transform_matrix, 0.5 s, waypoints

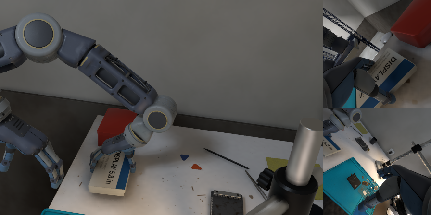R 587 15 233, 0 0 -100, 100 0 0, 81, tips 13 -10 103, 18 89 104, 3 90 105, -11 90 102. L 672 311 30, -2 0 -100, 100 2 -2, 81, tips 13 9 102, 16 -91 103, 3 -90 104, -11 -89 102. Camera 851 -536 715, -7 86 -50, 99 13 8
right matrix: 0.000 1.000 -0.002 0.587 1.000 0.000 -0.001 0.015 -0.001 -0.002 -1.000 0.233; gripper: 0.081; thumb: 0.013 -0.010 0.103; index: 0.018 0.089 0.104; middle: 0.003 0.090 0.105; ring: -0.011 0.090 0.102
left matrix: -0.025 1.000 -0.016 0.672 1.000 0.025 -0.002 0.311 -0.002 -0.016 -1.000 0.030; gripper: 0.081; thumb: 0.013 0.009 0.102; index: 0.016 -0.091 0.103; middle: 0.003 -0.090 0.104; ring: -0.011 -0.089 0.102

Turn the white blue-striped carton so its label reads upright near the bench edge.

right matrix: 0.000 1.000 -0.001 0.587 1.000 0.000 -0.001 0.015 -0.001 -0.001 -1.000 0.232
left matrix: 0.028 0.999 -0.017 0.671 1.000 -0.028 -0.002 0.310 -0.002 -0.017 -1.000 0.016; gripper: 0.072; thumb: 0.013 -0.003 0.104; index: 0.016 -0.080 0.106; middle: 0.003 -0.089 0.104; ring: -0.010 -0.087 0.103
